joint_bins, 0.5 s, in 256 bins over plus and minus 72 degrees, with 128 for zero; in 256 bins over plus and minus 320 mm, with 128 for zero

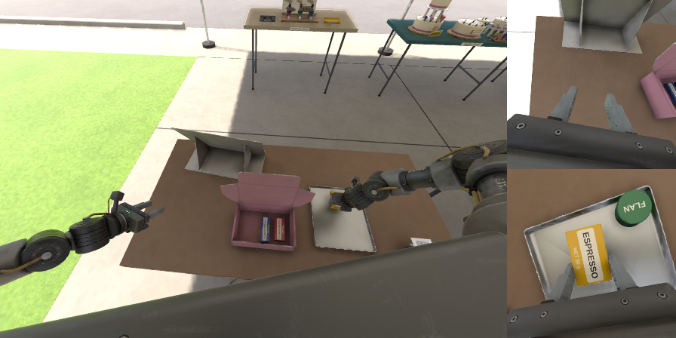R joints 62 56 -124 94 -19 -34 -43, 425 -461 830, 32 -12 -94, -35 -94 0, 54. L joints 41 67 -89 116 0 -24 65, 469 296 979, 61 -43 -67, -57 -82 0, 48. Torso joints 929. Base. Head -10 54. Camera 123 -13 1615, 58 -10 -81, -17 -98 0

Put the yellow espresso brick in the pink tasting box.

130 123 129 170 102 89 161 117 128 128 128 128 128 128 128 111 128 128 128 128 128 128
